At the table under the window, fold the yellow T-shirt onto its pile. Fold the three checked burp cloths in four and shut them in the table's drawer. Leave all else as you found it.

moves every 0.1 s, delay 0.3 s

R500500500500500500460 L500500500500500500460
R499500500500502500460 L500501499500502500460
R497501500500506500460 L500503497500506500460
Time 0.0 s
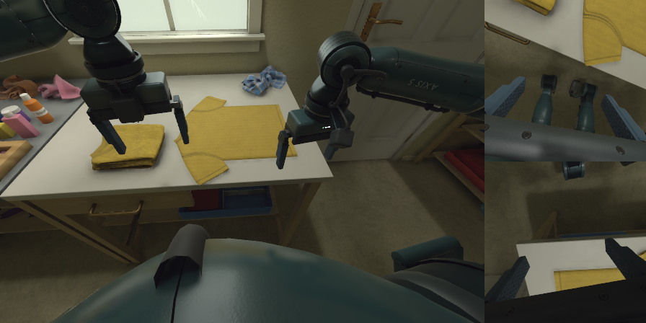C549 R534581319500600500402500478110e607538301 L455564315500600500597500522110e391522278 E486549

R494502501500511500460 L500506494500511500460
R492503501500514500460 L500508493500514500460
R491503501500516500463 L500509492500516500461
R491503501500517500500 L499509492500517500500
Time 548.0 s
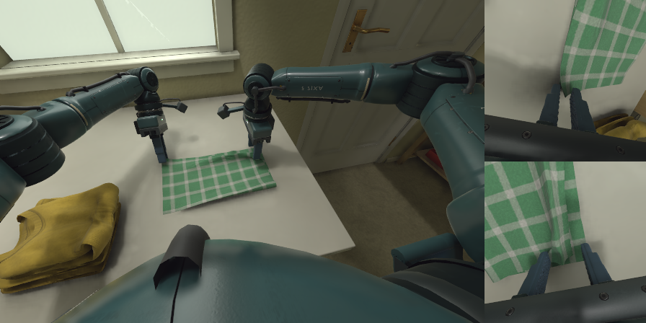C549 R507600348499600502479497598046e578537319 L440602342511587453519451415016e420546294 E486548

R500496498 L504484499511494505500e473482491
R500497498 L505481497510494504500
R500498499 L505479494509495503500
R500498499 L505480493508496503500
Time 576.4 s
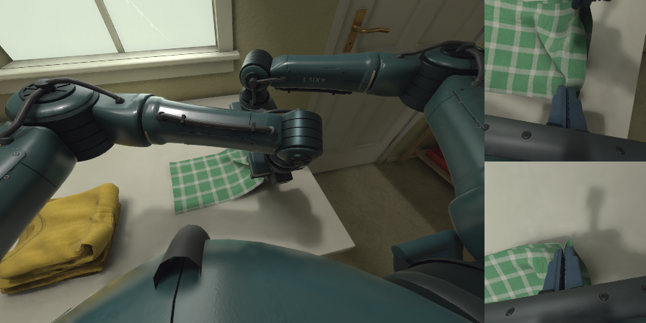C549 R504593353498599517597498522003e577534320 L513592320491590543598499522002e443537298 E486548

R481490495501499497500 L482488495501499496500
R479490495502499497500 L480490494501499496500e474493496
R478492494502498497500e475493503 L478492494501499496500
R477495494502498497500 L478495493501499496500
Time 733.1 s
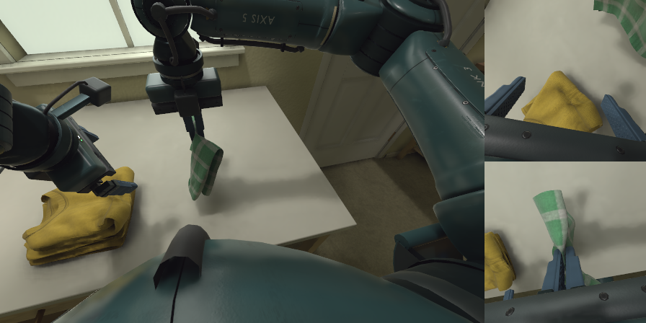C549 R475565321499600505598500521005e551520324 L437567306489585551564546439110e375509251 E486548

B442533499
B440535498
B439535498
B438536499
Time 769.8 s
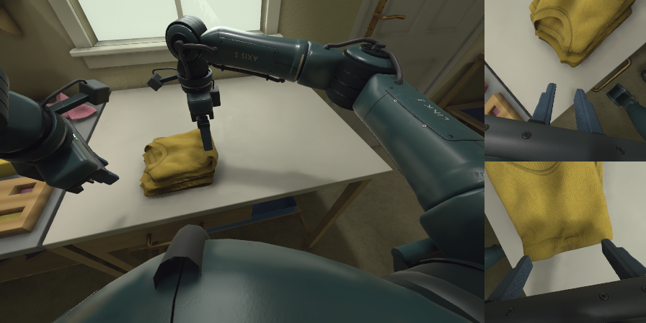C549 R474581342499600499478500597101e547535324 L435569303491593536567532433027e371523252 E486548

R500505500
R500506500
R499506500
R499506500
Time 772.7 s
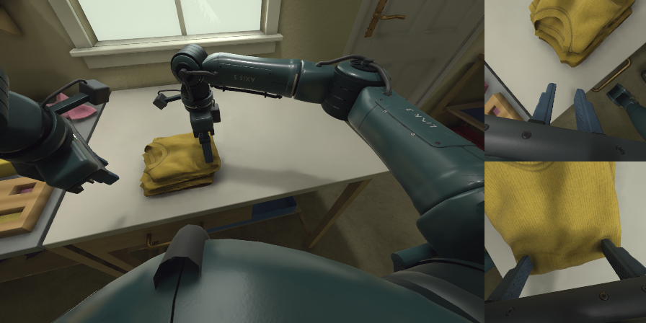C549 R473592342499600499478500597101e547541324 L435569303491593536567532433027e371523252 E486548

R500502500
hold
hold
hold
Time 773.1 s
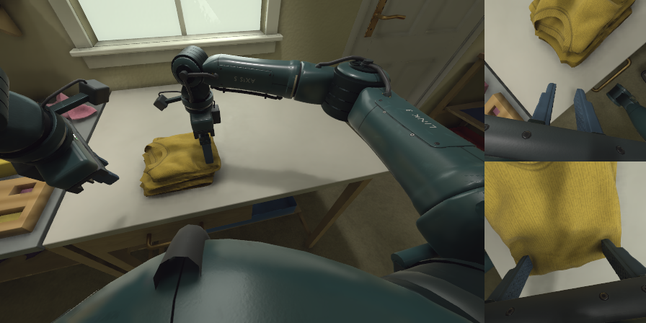C549 R473592342499600500478500597101e547541324 L435569303491593536567532433027e371523252 E486548

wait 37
R499493500
R499484500
R499475501501501499500
R500470500
R503470499501501500500
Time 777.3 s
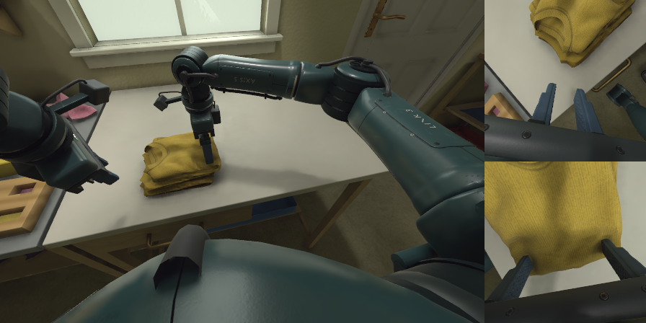C549 R473592342500600499478501597101e547541324 L435569303491593536567532433027e371523252 E486548

R508473499502501501500
R516476497503501501500
R522477494504501501500
R528479492504501501500
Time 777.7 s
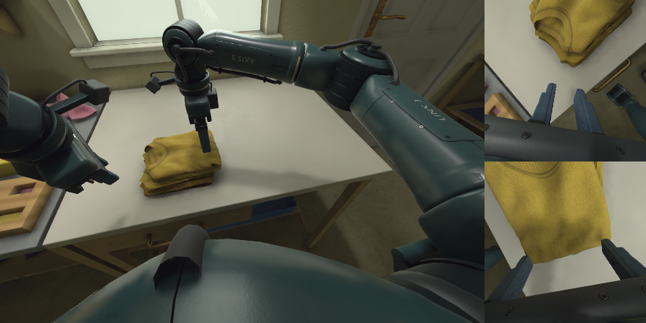C549 R473580342500600501479499598101e546535324 L435569303491593536567532433027e372523252 E486548

R532481491504501501500
R532486491503502500500
R530489491503502500500
R529491491503502501500
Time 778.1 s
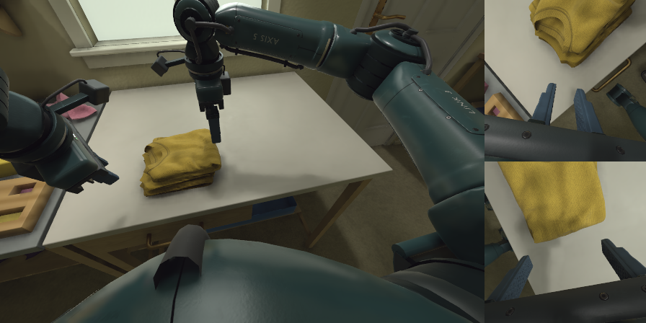C549 R482570340498600506480493598101e556530323 L435569303491593536567532433027e371523252 E486548

R528492490504503501500
R528494490504504501500
R528494490503504501500
R529495489503503502500
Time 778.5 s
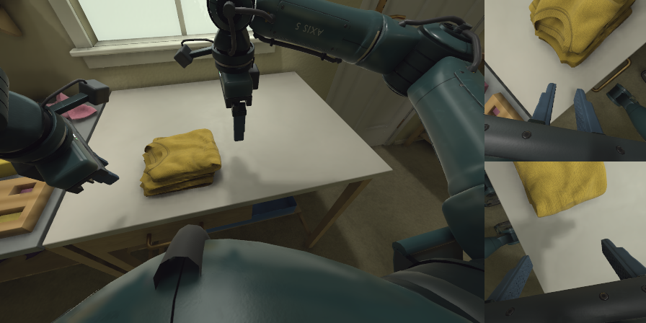C549 R495565336497599512483488598101e570529321 L435569303491593536567532433027e371523252 E486548

R530495488503503502500
R530496488503504501500
R530496488503504501500
R528498488503503501500
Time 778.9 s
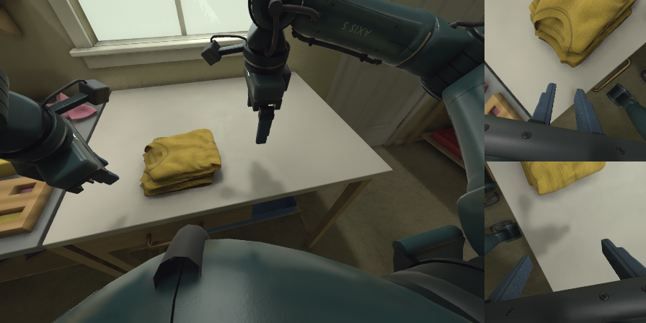C549 R507562331496598518489482598101e583528317 L435569303491593536567532433027e371523252 E486548

R525498490503502501500
R519499492502502500500
R513500495501502500500
R506500497
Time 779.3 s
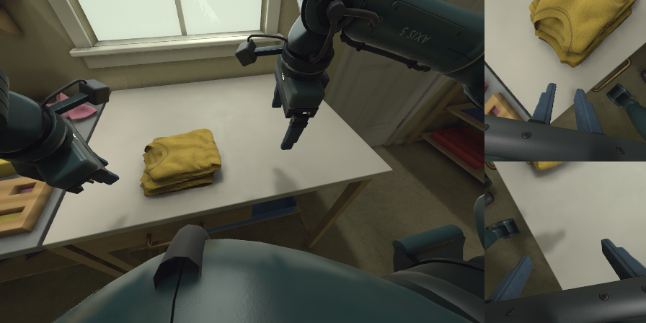C549 R520561326495597523494477597101e595529310 L435569303491593536567532433027e371523252 E486548

R502500499
hold
hold
hold
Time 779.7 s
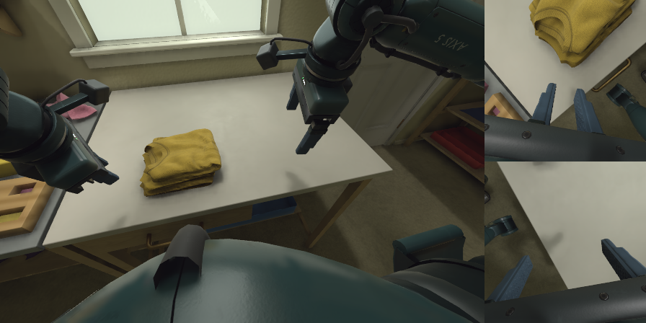C549 R526561324495597525497475597101e601530306 L435569303491593536567532433027e371523252 E486548

B496500500
B487500500
B473500500
B460500500
B449501499
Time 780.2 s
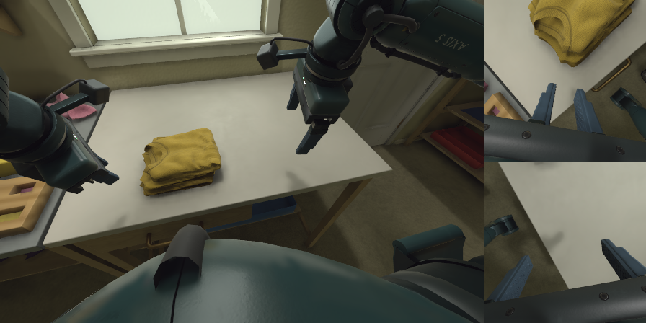C549 R526561324495597525496475597101e601530306 L435570302491593536567532433027e371523252 E486548

B441501499
B437501499
B437500500
B440500500
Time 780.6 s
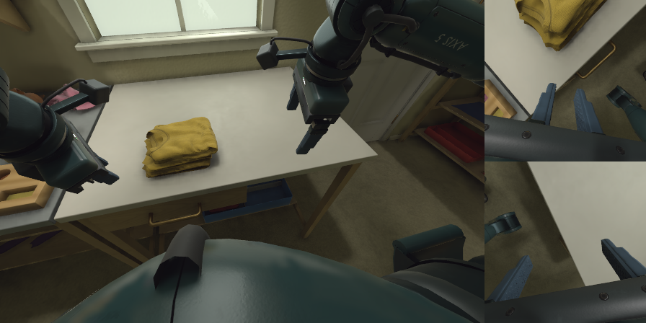C549 R526561324495597525496475597101e600530309 L435569303491593536567532433027e371523255 E486548

B446501500
B456501499
B469500500
B483500500
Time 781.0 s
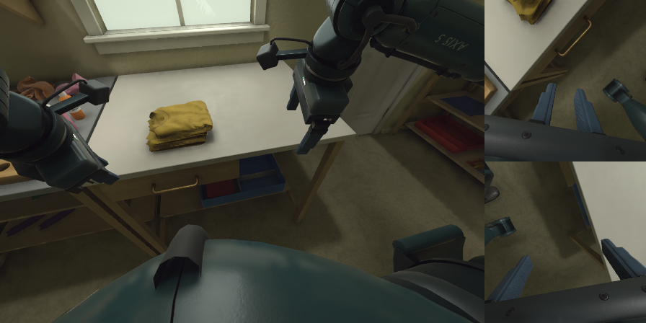C549 R526561324495597525496475597101e600530309 L435569303491593536567533433027e371523255 E486548

hold
hold
hold
hold
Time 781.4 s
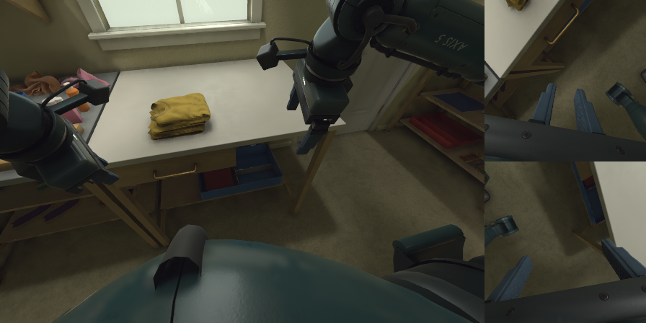C549 R526561324495597525496475597101e601530307 L435569303491593537567533433027e371523252 E486548

hold
hold
hold
hold
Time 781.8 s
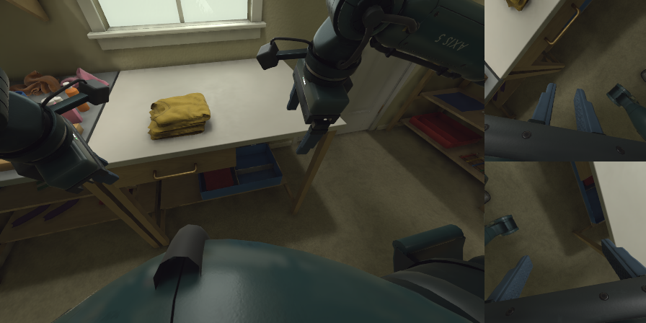C549 R526561324495597525496475597101e601530306 L435569303491593536567532433027e371523252 E486548

hold
hold
hold
hold
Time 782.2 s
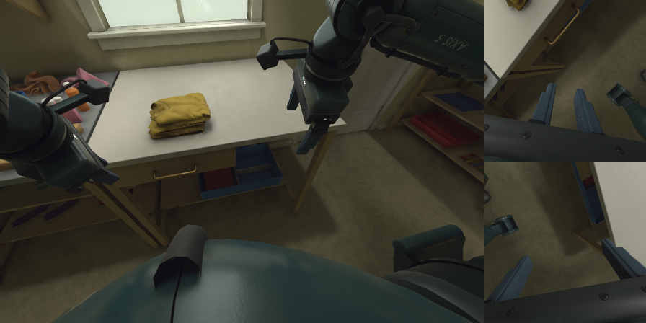C549 R526561324495597525496475597101e601530306 L435569303491593536567532433027e371523252 E486548

hold
hold
hold
hold
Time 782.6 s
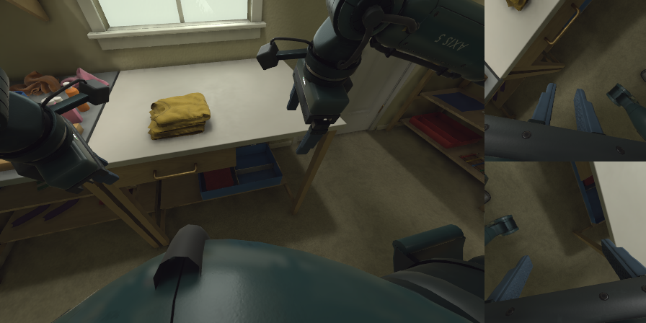C549 R526561324495597525496475597101e601530306 L435569303491593536567532433027e371523252 E486548

done
